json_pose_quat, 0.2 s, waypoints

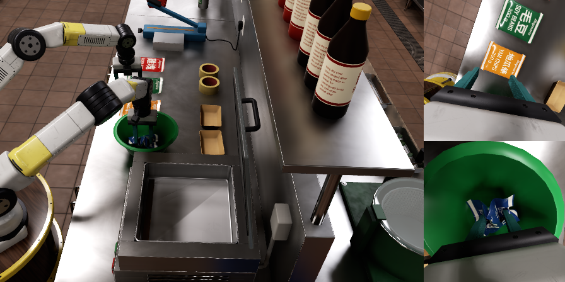R 703 -72 45, 0 0 -100, -71 70 0, 47. L 795 127 166, 13 14 -98, 80 -60 3, 81. Camera -106 -1097 1224, 57 47 -67, 69 -72 8
{"right": {"position": [0.703, -0.072, 0.045], "rotation": [0.001, 0.386, -0.923, 0.001], "gripper": 0.047}, "left": {"position": [0.795, 0.127, 0.166], "rotation": [0.031, -0.889, -0.448, -0.091], "gripper": 0.081}}

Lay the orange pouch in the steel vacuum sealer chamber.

{"right": {"position": [0.703, -0.071, 0.045], "rotation": [-0.001, 0.382, -0.924, 0.002], "gripper": 0.065}, "left": {"position": [0.816, 0.127, 0.125], "rotation": [0.030, -0.921, -0.376, -0.099]}}
